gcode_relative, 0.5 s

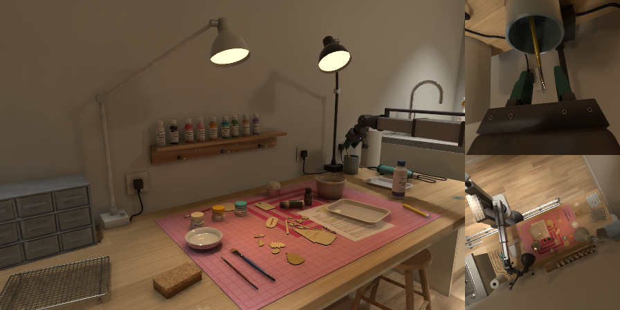R -146 -856 162, -13 -58 -80, 97 -22 0, 40. Base. Camera 1351 212 488, -53 -82 -21, -84 55 -2

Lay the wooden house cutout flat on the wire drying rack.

G91 G1 X99.6 Y29.7 Z-0.8 A4.1 B9.6 C16.8 S81.3
